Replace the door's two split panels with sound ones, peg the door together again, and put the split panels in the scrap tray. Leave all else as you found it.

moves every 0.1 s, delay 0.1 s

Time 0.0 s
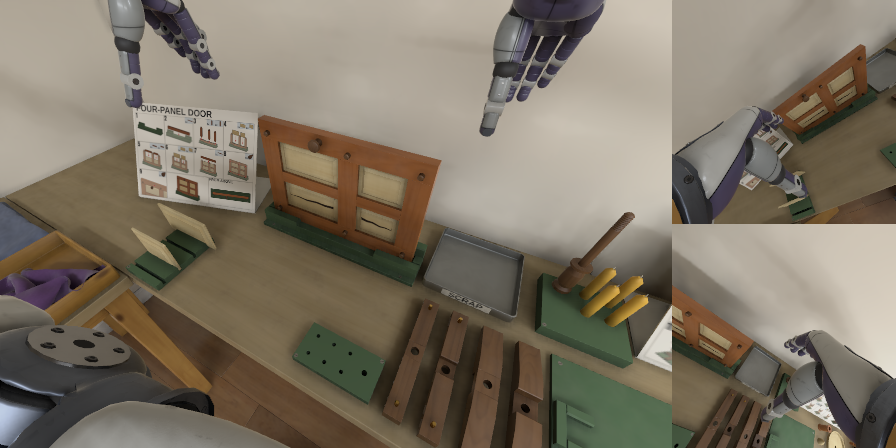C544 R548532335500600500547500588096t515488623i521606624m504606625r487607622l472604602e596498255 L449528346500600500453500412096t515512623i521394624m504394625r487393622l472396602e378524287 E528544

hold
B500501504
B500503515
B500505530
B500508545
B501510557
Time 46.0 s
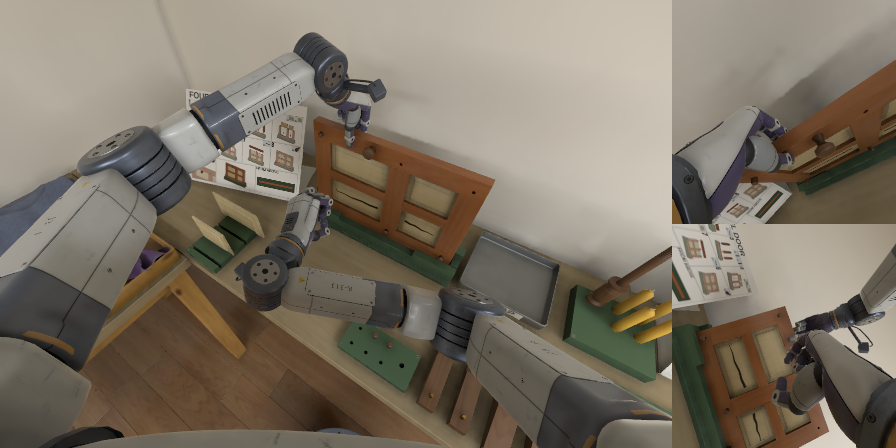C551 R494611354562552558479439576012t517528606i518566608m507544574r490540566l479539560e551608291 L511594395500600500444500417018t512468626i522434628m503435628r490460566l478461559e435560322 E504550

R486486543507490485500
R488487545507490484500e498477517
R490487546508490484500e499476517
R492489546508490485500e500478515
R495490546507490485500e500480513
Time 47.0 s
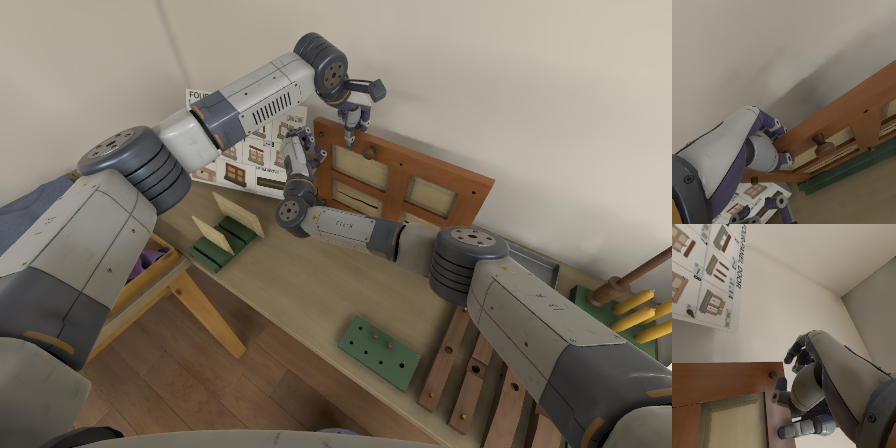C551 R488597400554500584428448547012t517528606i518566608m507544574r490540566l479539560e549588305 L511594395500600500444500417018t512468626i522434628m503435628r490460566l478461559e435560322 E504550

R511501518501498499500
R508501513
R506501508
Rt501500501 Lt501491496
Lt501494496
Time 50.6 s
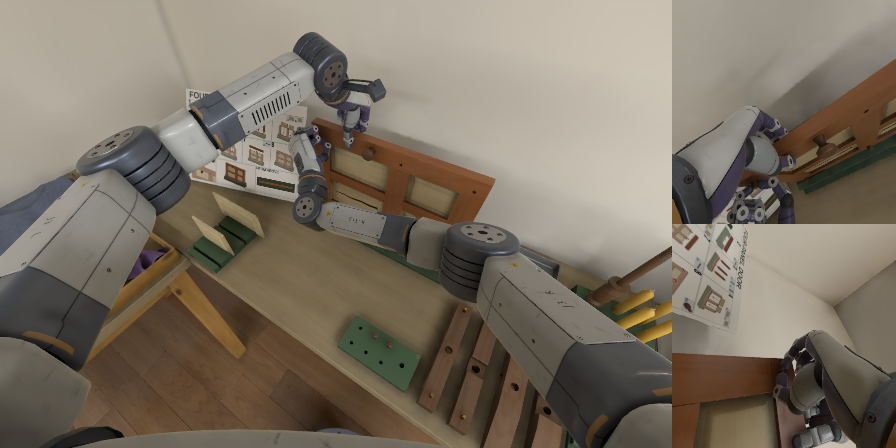C551 R490597403548495587423450540002t518534607i519556609m507545563r490543556l478541551e552588306 L511594394500600500444500417019t513471626i521437627m503438627r490460566l478461559e435560322 E504550

R493500493
R493500493
R495500495
R496501496
R497501497
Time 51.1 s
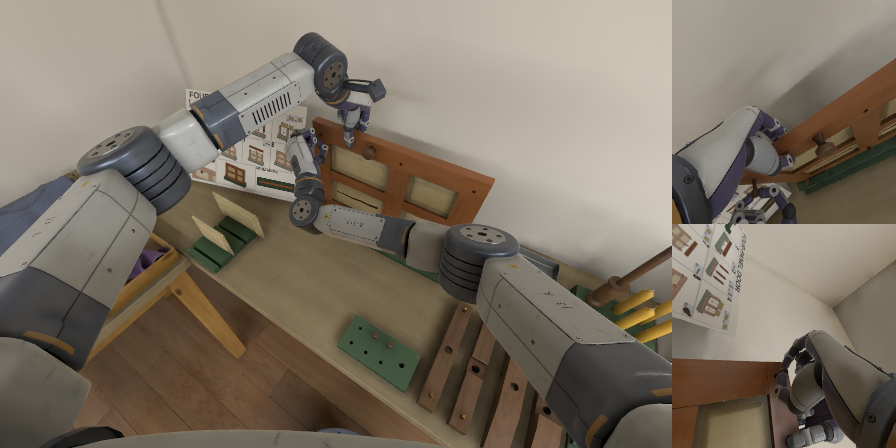C551 R488597401548495588423450539002t518534607i519556609m507545563r490543556l478541551e552588306 L511594395500600500444500417019t513469625i521435628m502436628r490460566l478461559e435560322 E504550

R497500496
R495500491 Lm501511496
R491500485499501501500e499501499
R488501477497503504500
R487502470495506509500
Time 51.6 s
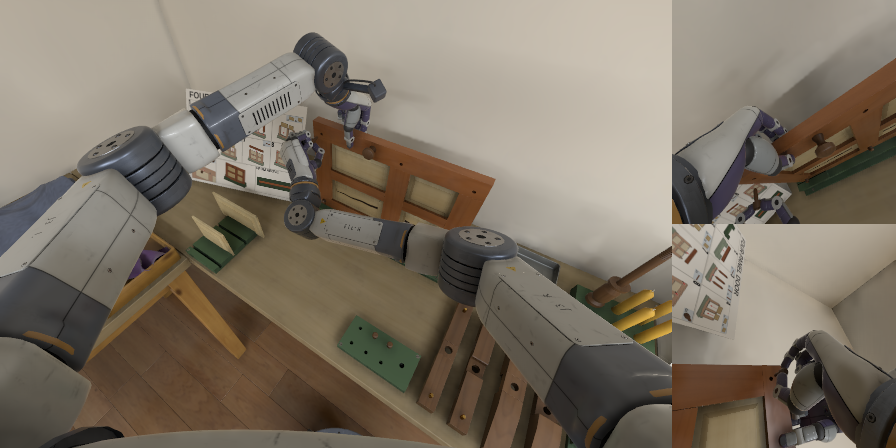C551 R486597397548496588423450540002t518534607i519556609m507545563r490543556l478541551e552589305 L511594395500600500444500417019t513469625i521435628m503435628r490460566l478461559e435560322 E504550

R490505463493508514500
R496506461492509515500
R501509460491509516500e495518488
R505510460491510516500e496515489
R507511461491510516500e498509493
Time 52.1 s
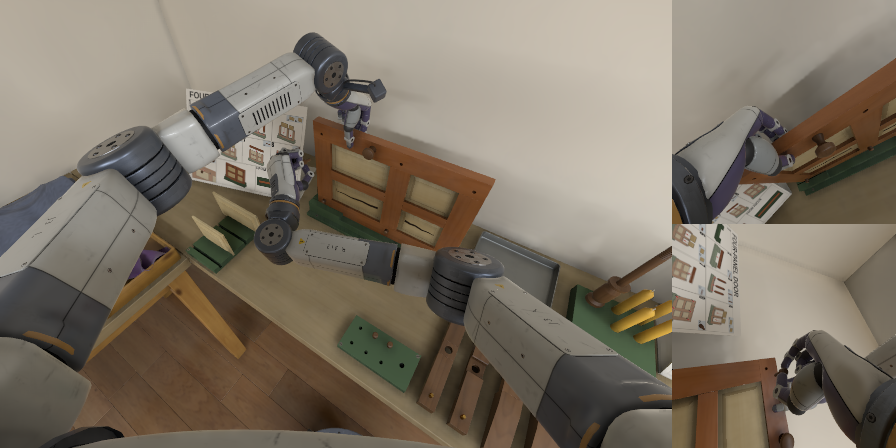C551 R483600379557517580441440555002t518534607i519556609m507545563r490543556l478541551e549597300 L511594395500600500444500417019t513469625i521435628m503435628r490460566l478461559e435560322 E504550

R509511462491510515500e499510493
R511512463492510515500e500514490
R513514463491510516500e500518485
R514515464491510516500
R515516465491510516500
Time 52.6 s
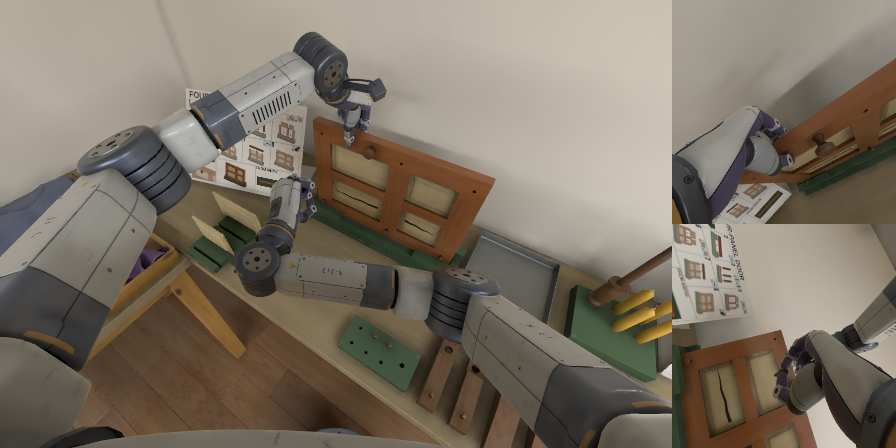C551 R488607359560545566468438572002t518534607i519556609m507545563r490543556l478541551e549604295 L511594395500600500444500417019t513469625i521435628m503435628r490460566l478461559e435560322 E504550

R515518467492510515500t500517488
R516519468492510515500e504518483
R517521469491510515500e507515485
R518521470491510515500e507520477
R519523471491510515500e505527465
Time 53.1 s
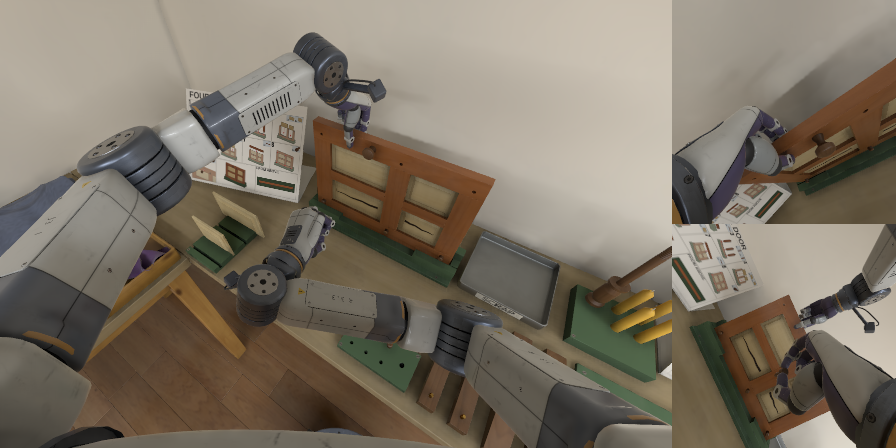C551 R495617341553570548498445583002t518534607i519556609m507545563r490543556l478541551e551613286 L511594395500600500444500417019t513469625i521435628m503435628r490460566l478461559e435560322 E504550

R520524471491510515500e505529459
R519525473491510515500e505527456
R519526474491509516500e502526450
R520527475492509515500e500524444
R520528475492510515500e500520444
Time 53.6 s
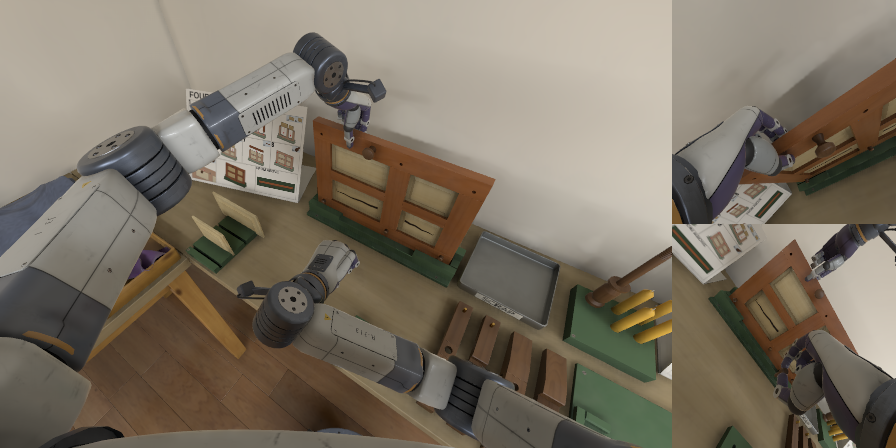C551 R504630326537589527525462589002t517534607i519556609m507545563r490543556l478541551e553627265 L511594395500600500444500417019t513469625i521435628m503435628r490460566l478461559e435560322 E504550

R519529476492510515500e504513452
R518532478491509515500e510509460
R517533481492509515500e512506466
R515535484492509515500e511505469
R510533489493508513500e511502478
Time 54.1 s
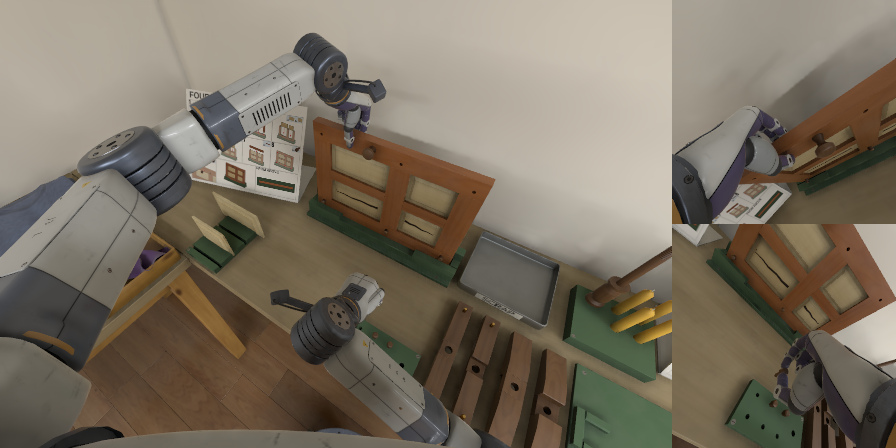C551 R513646314514599509547486587002t517534607i519556609m507545563r490543556l478541551e556634242 L511594395500600500444500417019t513469625i521435628m503435628r490460566l478461559e435560322 E504550

R505529494495505509500e511500489
R502521499497503505500
R501513500
R500507500
R500502500500500500500
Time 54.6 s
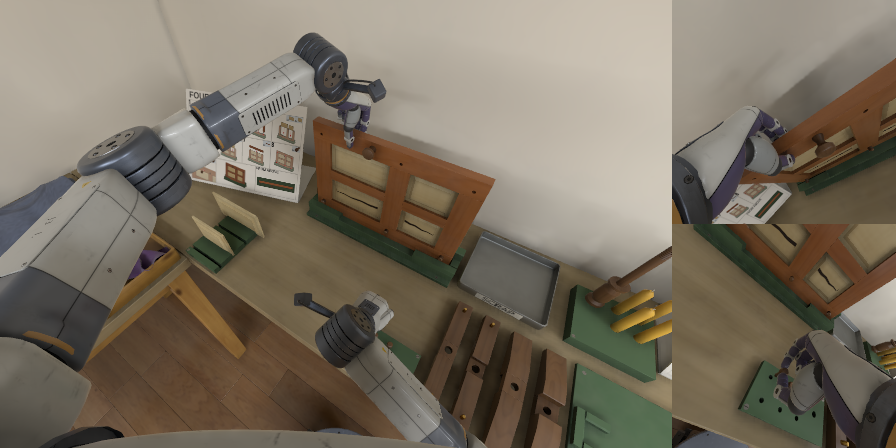C551 R515659310500600500556500583002t517534607i519556609m507545563r490543556l478541551e560634235 L511594395500600500444500417019t513469625i521435628m503435628r490460566l478461559e435560322 E504550

hold
hold
hold
R500502500501500498500
R500505500502500496500
R500507500503500495500
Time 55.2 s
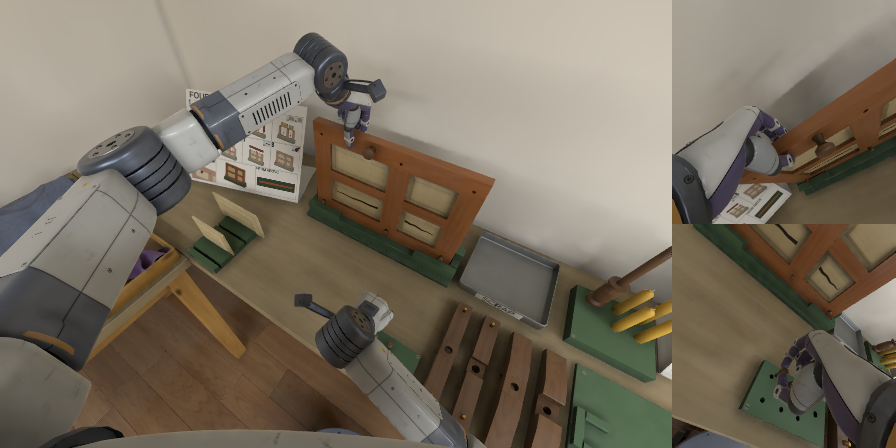C551 R515660310501600500556499583002t517534607i519556609m507545563r490543556l478541551e560634235 L511594395500600500444500417019t513469625i521435628m503435628r490460566l478461559e435560322 E504550

R500507500503500495500
R500508500502500496500
R500509500
R500508500501500499500
R500506500
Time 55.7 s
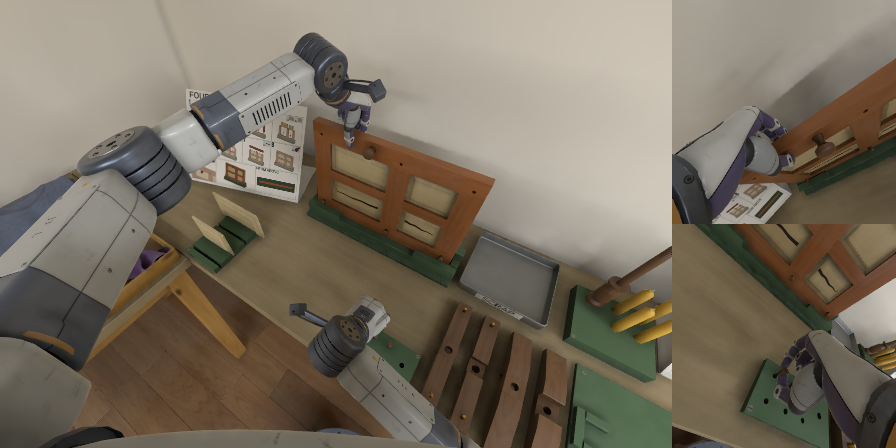C551 R516664310508600504555492583002t517534607i519556609m507545563r490543556l478541551e560634234 L511594395500600500444500417019t513469625i521435628m503435628r490460566l478461559e435560322 E504550

hold
R500501500
hold
hold
R500503500t500509496i501490494
R500505500t501500500i500499500
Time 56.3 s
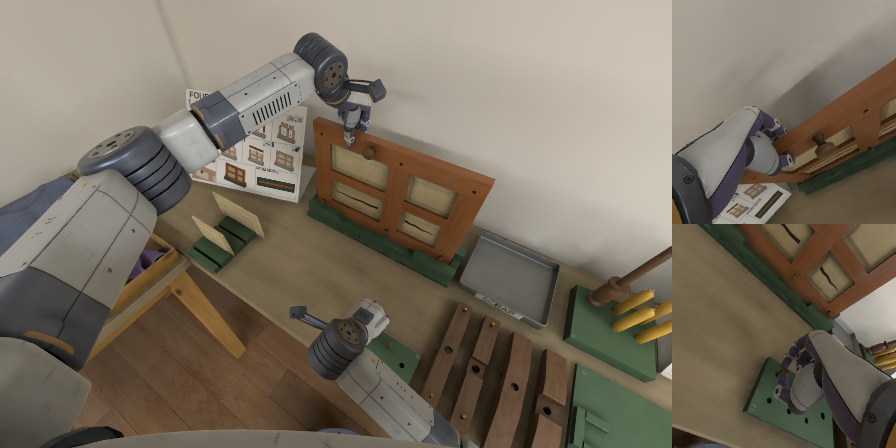C551 R516665310509599505555491583002t517534607i519556609m507545563r490543556l478541551e561634234 L511594395500600500444500417019t513469625i521435628m503435628r490460566l478461559e435560322 E504550

Rt500498500i500502500
Rt500495500i500504500
R501497500t499492501i499510499m500499503r500499502l500499501
R500492500t499492501i499509498m500499507r500497503l501497503
R500483501t500499499i499505498m500498507r500498506l500498505
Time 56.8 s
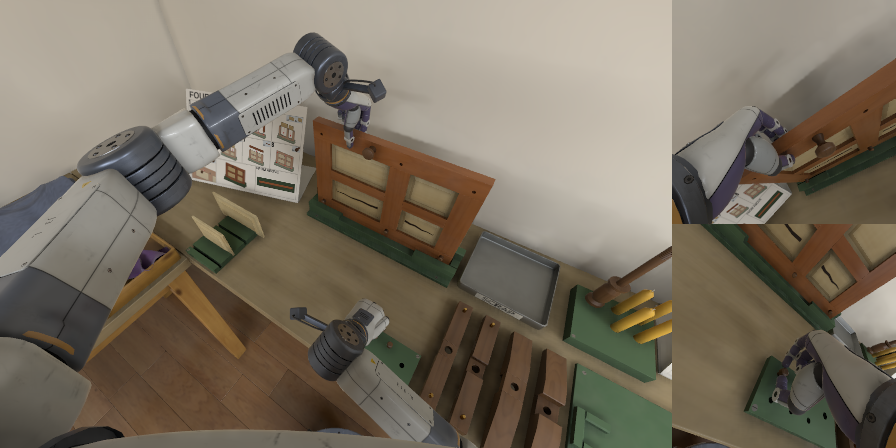C551 R516666310509600505555491583009t517529607i518561609m507545563r490543556l478541551e561634234 L511594395500600500444500417019t513469625i521435628m503435628r490460566l478461559e435560322 E504550

R500477501i500500499m499500506r500499504e499500507
R500477501m499500505l500500502
R500481500r500500502l501500502
R500487500t500501500m500500502
R500492500r500500502l501500502
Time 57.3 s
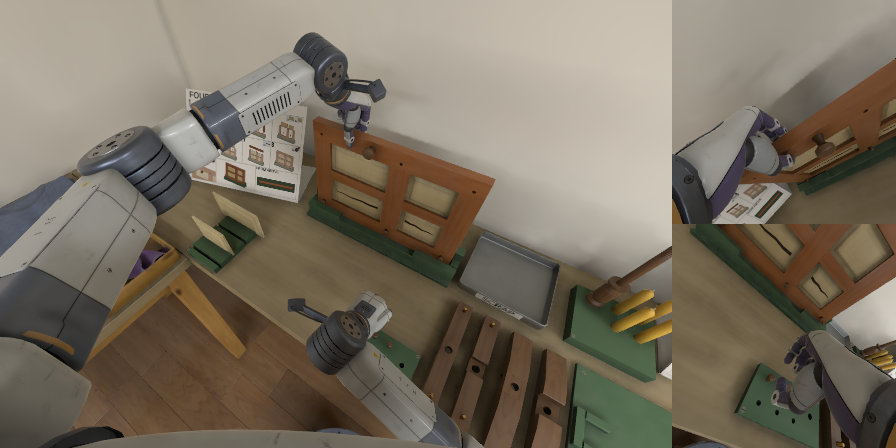C551 R516656310508600505555491583012t517528606i518566608m506543573r490540562l478539556e560634236 L511594395500600500444500417019t513469625i521435628m503435628r490460566l478461559e435560322 E504550

Rr500500502l500500502
Rr500500502
Rm500500501r500500502
Rl500500501
R500500500
Rt500499501i500501502
Rt501493509i499509511m500501510
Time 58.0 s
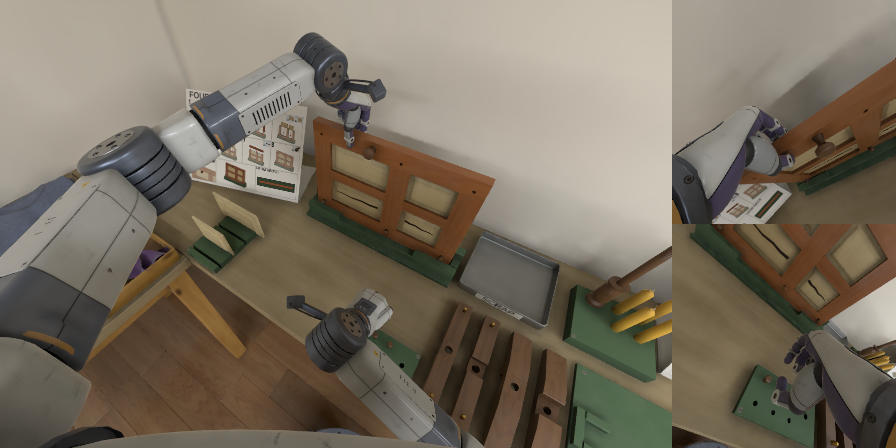C551 R516654310509600505555491583011t517528606i518566608m506543574r490540566l478539560e559634237 L511594395500600500444500417019t513469625i521435628m503435628r490460566l478461559e435560322 E504550

Rt502482517i500523517m499514535
Rt501468516i503532514m499537547
Rt500469508i506528505m501558537
Rt497478500i504512500m501542516
Rt497490498i504505499m501526502
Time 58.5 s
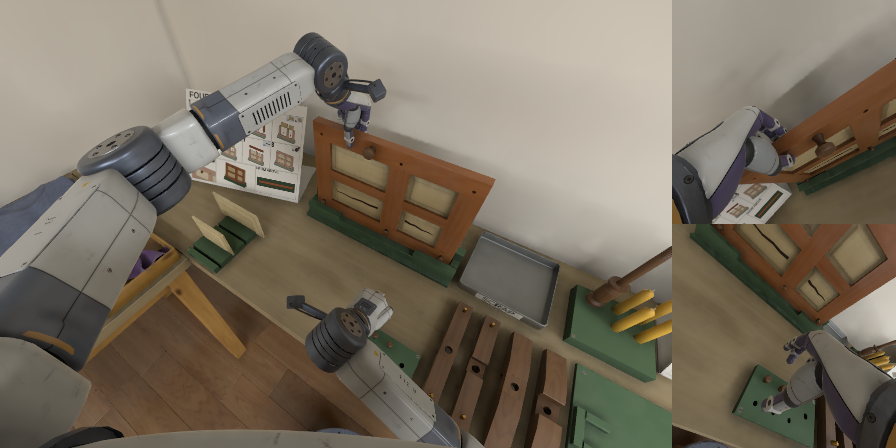C551 R516654310509600505555491583087t518494625i521603625m506589626r490540566l478539560e559634237 L511594395500600500444500417019t513469625i521435628m503435628r490460566l478461559e435560322 E504550

Ri502503499m500512499
hold
R503495502503498502500t499513501i500489500m500489499
R509485507507493504500t499511501m500488500
R516473512511490506500t500514501i500488500m500488500
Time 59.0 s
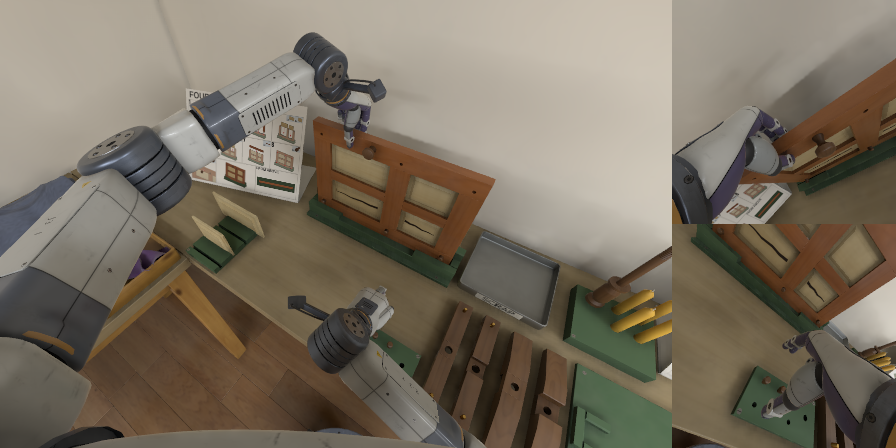C551 R516653311507599508554490584088t515495624i523597626m506598625r490540566l478539560e560634236 L511594395500600500444500417019t513469625i521435628m503435628r490460566l478461559e435560322 E504550

R522462518512490507500t500512500i501489500m500488500e537495505
R525455521511491507500t500512500i501488500m500488500e535493511
R527452523509491506500t500512500i500489500m500488500e531492516
R526453523507492505500t500501500i499500500m500499500e525492519
R526453524505494504500t500510499i499496499m500496499r500500499l501501499e519491524
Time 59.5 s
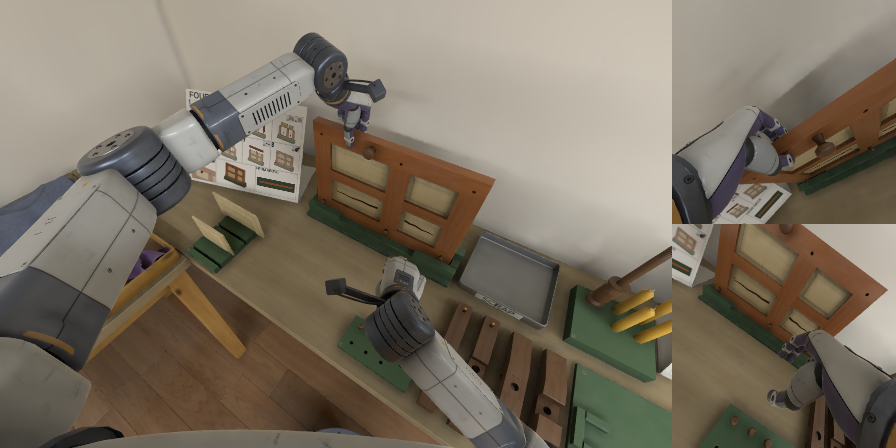C551 R527632321493596525541479589052t515513625i524580625m506581625r490540566l478539560e576631240 L511594395500600500444500417019t513469625i521435628m503435628r490460566l478461559e435560322 E504550

R526452525503496503500t500502500i500495500m500495500r500499500l501500500e513490531
R526452526501498502500t500504500i501495500m500495500e507488538
R526453526499500501500t500501500i500499500m501500500r500500501e502486545
R526453526497502500500t501516498i499494499m500495499r500501498l500500499e498482551
R523458524495503499500t500500499i500499500m500500501r500501500l500501500e496479550
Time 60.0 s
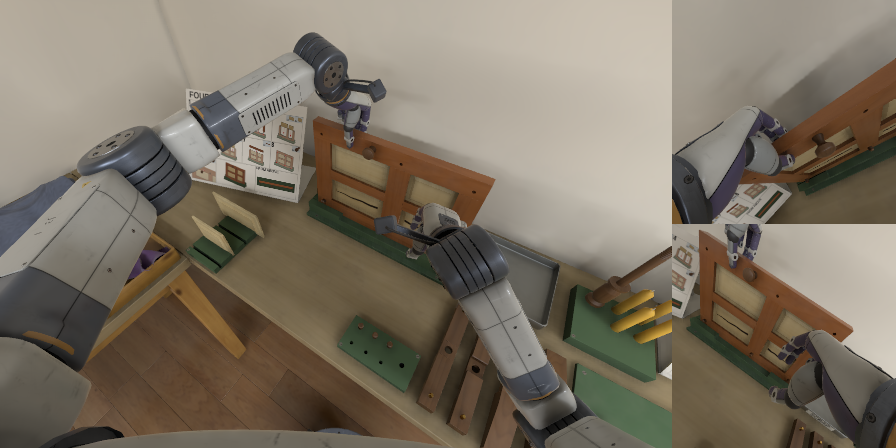C551 R540608334488595527537479590044t515518624i524576625m506577625r490540566l479539560e582626257 L511594395500600500444500417019t513469625i521435628m503435628r490460566l478461559e435560322 E504550

R519467520495504498500t500507499i500495500m500495500r500500499l500500499
R514475516495503498500t499493501i501502501m500501501r500500501l500500501e513473536
R511477515496503498500t500496501e551448538
R517475519494505498500i500503500m500502500e573420541
R527471525490508497500e566408537
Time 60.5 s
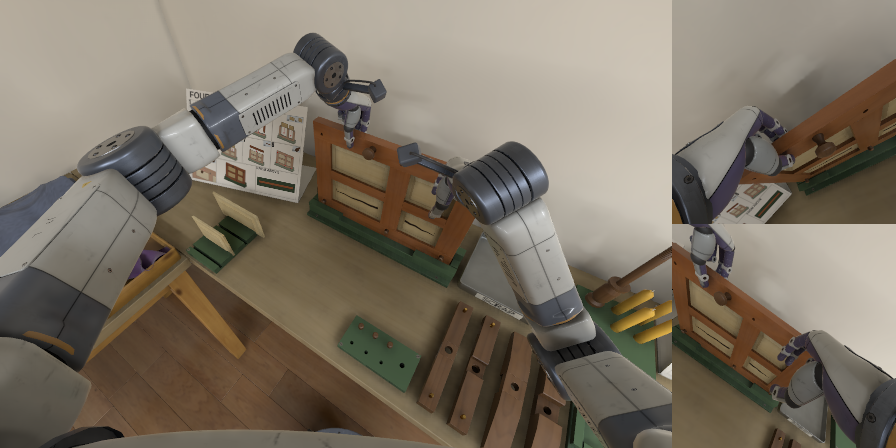C551 R549593343492598520542485590040t515520624i524574626m506575626r490540566l479539560e590611279 L511594395500600500444500417019t513469625i521435628m503435628r490460566l478461559e436560322 E504550

R532472531487509497500e540419529
R532479535486510496500e518439522
R527494531489509497500e509461512
R519508521494505498500e508480502
R511519511e512490494
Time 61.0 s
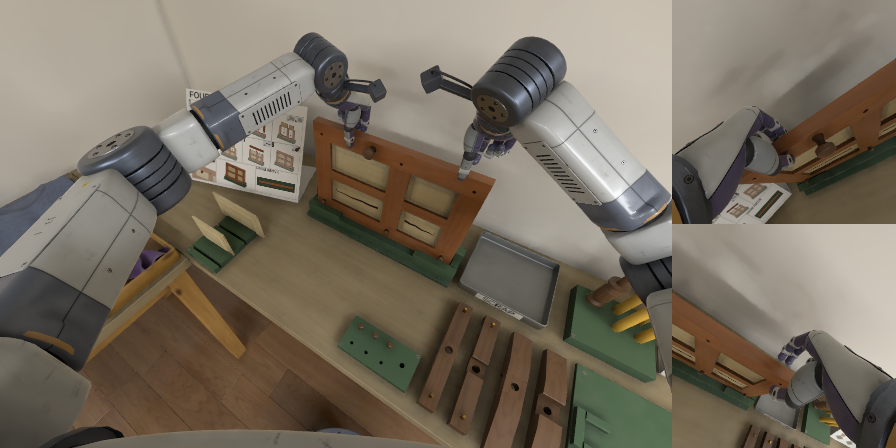C551 R564584358500600500555500584042t515519624i524575625m506576625r490541566l479539560e609576292 L511594395500600500444500417019t513469625i521435628m503435628r490460566l478461559e436560322 E504550

R505525504e511499491
R501524501e507504492
R499517500
R499509500
R500504500
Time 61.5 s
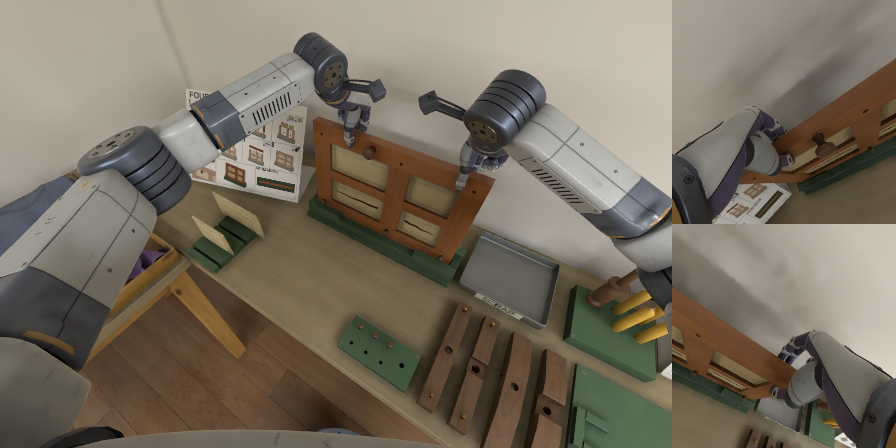C551 R565594359500600500555500583042t515519624i524575625m506576625r490541566l479539560e612575289 L511594395500600500444500417019t513469625i521435628m503435628r490460566l478461559e435560322 E504550

hold
hold
hold
Rt502514500i498493501m498492501
Rt501516501m497493502
Rt501516500i499493501m498493502
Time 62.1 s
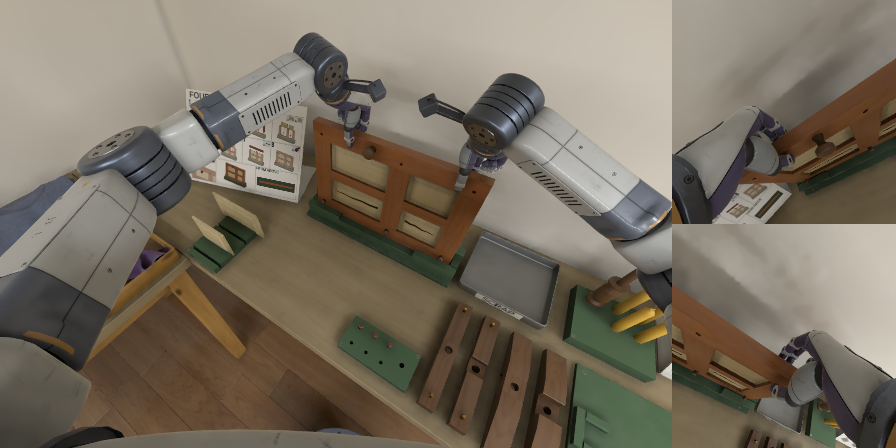C551 R565594359500600500555500583032t516525625i522572626m505572626r490541566l479539560e612575289 L511594395500600500444500417019t513469625i521435628m503435628r490460566l478461559e435560322 E504550

Rt501511500i500493501m499491500
Rt501515497i500493500m500490499
Rt502520494i499492500m500489498
Rt501520494i499489498m501487496
Rt500520494
